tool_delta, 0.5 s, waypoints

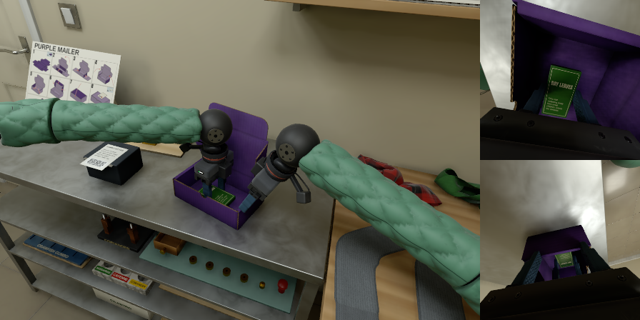R 56 488 535, -35 91 24, -55 0 -83, 75. L -46 539 607, 0 100 0, 55 0 84, 51. Base. Camera 563, 3 57 82, 100 -5 0

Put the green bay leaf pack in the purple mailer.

R505500512500502500501 L500500506500500500517 B500500500
